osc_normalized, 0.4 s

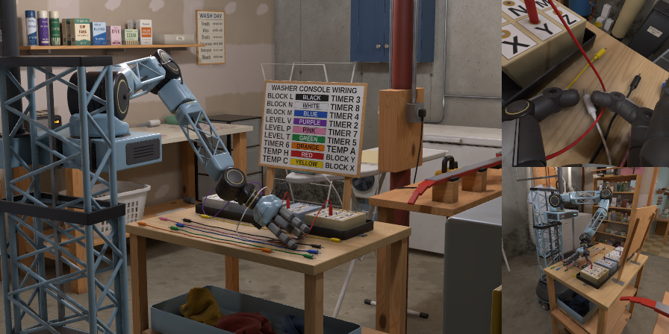R 575 -345 13, 31 -76 -57, -88 -46 14, 15, tips 0 -21 157, 30 122 159, 0 18 159, -30 125 157. Base. Camera -1437 -1426 607, 83 53 -16, 53 -85 -1

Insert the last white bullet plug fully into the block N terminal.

[-0.067, 0.038, -0.024, 0.000, 0.000, 0.000, 0.90, 0.000, 0.033, 0.006, 0.000, 0.005, -0.006, 0.000, -0.029, 0.004, 0.000, 0.000, 0.000, 0.000, 0.000, 0.000]
